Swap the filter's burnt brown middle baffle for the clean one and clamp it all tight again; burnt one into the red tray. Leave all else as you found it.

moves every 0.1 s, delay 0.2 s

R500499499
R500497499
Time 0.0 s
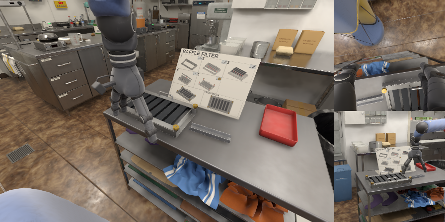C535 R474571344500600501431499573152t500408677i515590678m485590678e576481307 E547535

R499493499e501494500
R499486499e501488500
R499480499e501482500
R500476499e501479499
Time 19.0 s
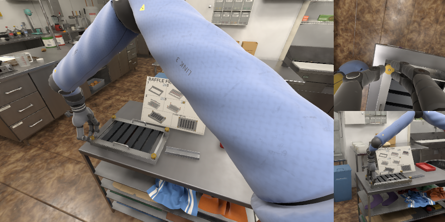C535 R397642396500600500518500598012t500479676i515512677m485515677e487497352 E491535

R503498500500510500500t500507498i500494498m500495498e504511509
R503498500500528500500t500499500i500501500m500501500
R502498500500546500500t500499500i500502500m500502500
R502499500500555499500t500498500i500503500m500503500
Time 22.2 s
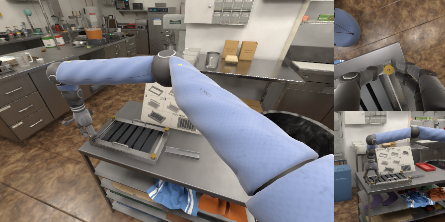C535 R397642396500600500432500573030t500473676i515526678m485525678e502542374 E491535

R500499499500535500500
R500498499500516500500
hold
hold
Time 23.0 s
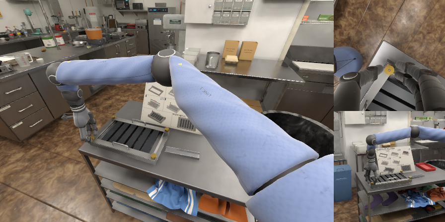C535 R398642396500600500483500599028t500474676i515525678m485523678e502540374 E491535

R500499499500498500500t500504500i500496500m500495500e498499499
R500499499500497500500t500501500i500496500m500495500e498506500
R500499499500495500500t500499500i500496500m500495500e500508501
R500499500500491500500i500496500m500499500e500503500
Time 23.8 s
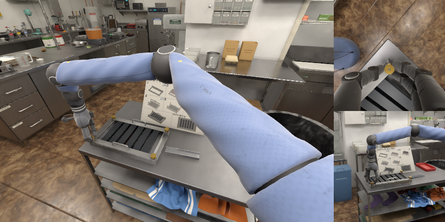C535 R398642396500600500452500588019t500475677i515517678m485517678e502537374 E491535

R500499499500449500500t500509497i500494497m500492497
R500498499500447500500t500512496i500492497m500489496e496484495
R500498499500447500500m500492497
R500498499500447500500e494481493
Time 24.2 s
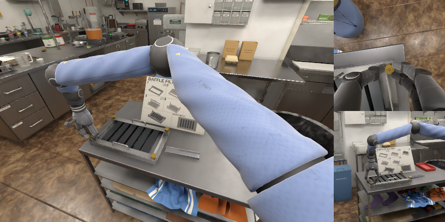C535 R397642396500600500406500533014t500478676i515515677m485515678e501530372 E491535

R500498499500446500500
R500498499500446500500m500492497
R500498499500446500500e492480490
R500498499500445500500
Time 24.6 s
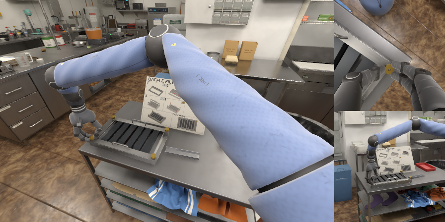C535 R397642396500600500409500458014t500478676i515514677m485515678e498522369 E491535

R500498499500445500500
R500498499500445500500e490479487
R500498499500443501500
R500498499500443500500
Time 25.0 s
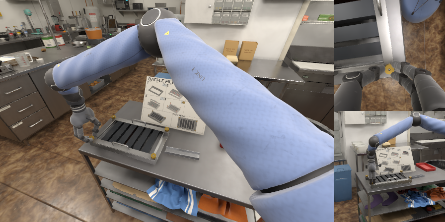C535 R397642396500600500467500405014t500478676i515514677m485514678e495512364 E491535

R500497499500443500500e486479483
R500497499500443500500
R501497499500445501500
R501497499500451501500
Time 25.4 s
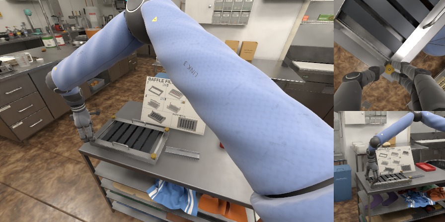C535 R397642396501600500548499412014t500478676i515515677m485514678e489502357 E491535

R501497499500455500500e492493491
R501498499500456500500e496500497
R501498499500455500500e500504502
R501497499500456501500e502505504
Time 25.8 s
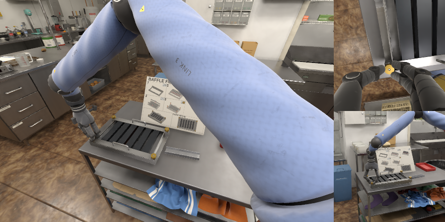C535 R397642396501600500593499463014t500478676i515514677m485514678e486498352 E491535

R501498499500457500500e499502500
R501498499500456500500e498502500
R501498499500456500500e500504502
R501498499500456500500e501505503
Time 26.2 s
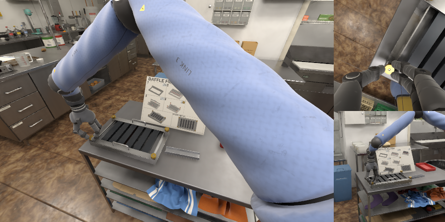C535 R397642396500600500597500526014t500478676i515514677m485514678e486498352 E491535

R501498499500457500500e499503501
R501498499500457500500e498502500
R501498499500456500500e499503501
R501498499500456500500e500504502
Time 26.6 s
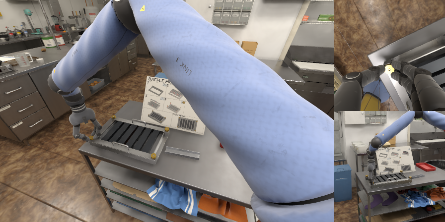C535 R397642396500600500563500578014t500478676i515514677m485514678e487498352 E491535

R501498499500456500500e500505503
R501498499500457500500e498502500
R501498499500469500500e498502500
R501498499500485500500
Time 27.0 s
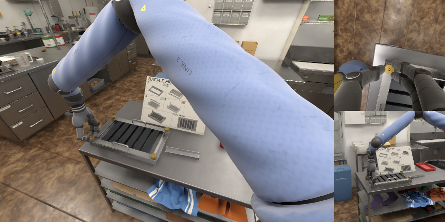C535 R397642396500600501512499599014t500478676i515514677m485514678e487498353 E491535

hold
hold
R501498499500503500500t500507498i500496499m500495499
R501498499500509500500t500502500i500499500m500499500
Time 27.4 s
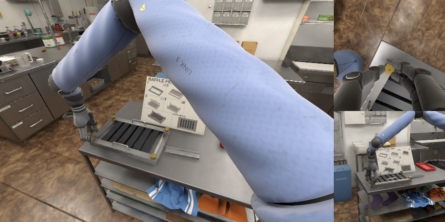C535 R397642396500600500491500600014t500478676i515514677m485514678e487497352 E491535

R501498499500527500500t500499500i500501500m500501500
R500499499500545500500t500498500i500502500m500502500e514528523
R501500499500555500500t500496499i500504499m500503499
R501500499500557500500t500495500i500507500m500506500
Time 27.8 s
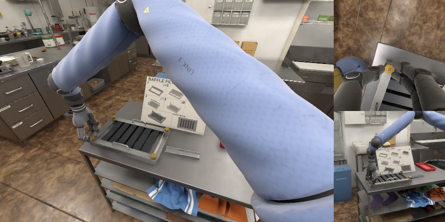C535 R397642396500600500517500598017t500477676i515516678m485516678e488499354 E491535

R500499499500557500500t500494500i500509500m500508500
R499499498500556500500t500496500i500507501
R500499499500556499500t500500501
R500500498500556499500t500503500
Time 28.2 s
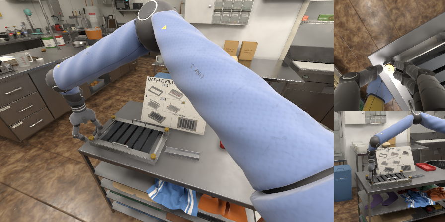C535 R397642396499600500589500546031t500470676i515524678m485524678e496513365 E491535

R500499499500552499500
R500499499500547500500e502517506
R500499499500546500500
R500499499501548500500
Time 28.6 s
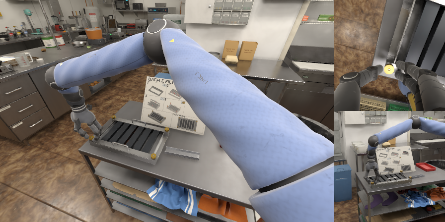C535 R398642396500600499596500472030t500473676i515525678m485525678e499522369 E491535

R500500499500552499500
R500499499500554500500
R500499499500553500500e501520505
R500499499500552500500
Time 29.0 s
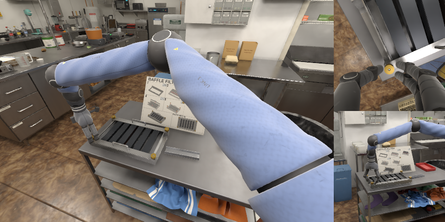C535 R398642396500600500552500415030t500473676i515525678m485525678e501530372 E491535

R499499498500551500500
R500500498500552499500
R500499499500551499500
R499499499500551500500e498514501
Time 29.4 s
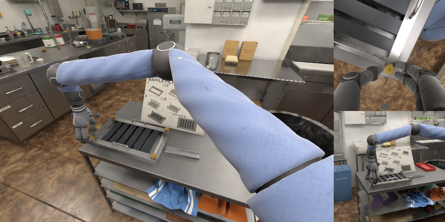C535 R398642396500600500480500402030t500473676i515525678m485525678e502537374 E491535

R500499499500549500500
R500499498500549500500e498508500
R500499498500549500500e498506500
R500498499500549500500e499502500
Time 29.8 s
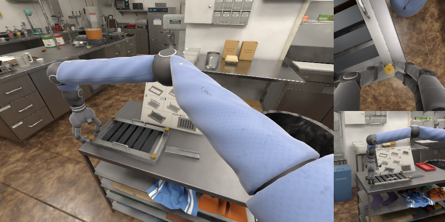C535 R398642396500600500425500433030t500473676i515525678m485525678e502541374 E491535

R500499499500549500500e499503500
R500499499500548500500e498501499
R500499499500549500500e498501499
R500498499500550500500e498500499
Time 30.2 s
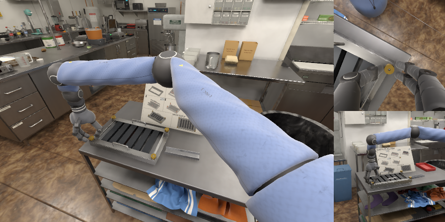C535 R398642396500600500400500507030t500473676i515525678m485525678e502542375 E491535

R500498499500549500500e497501499
R500499499500549500500e497502499
R500499499500548500500e500503500
R500499499500549500500e500503500
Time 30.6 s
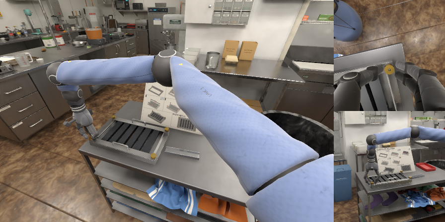C535 R398642396500600500429500571030t500473676i515525678m485525678e502541374 E491535

R500499499500546500500e497502499
R500499499500530500500
hold
hold
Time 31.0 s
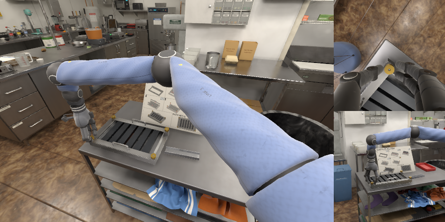C535 R398642396500600500482500598030t500473676i515525678m485525678e502542374 E491535

R500499498500500500500
hold
hold
Rt500503500i500496500m500495500e499497499
R500498499500499500500t500504500i500495500e498492498
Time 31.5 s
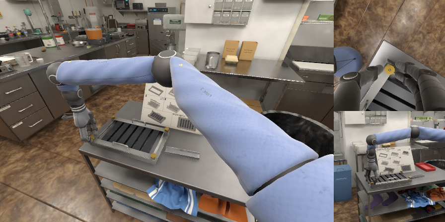C535 R398642396500600500483500599030t500473676i515525678m485525678e502542374 E491535

R500498499t500504500i500495500m500495500e499490498
R500499498500498500500t500504500i500495500m500495500e498493498
Rt500499500i500495500m500495500e498499499
R500499499500497500500i500495500m500495500e498506500
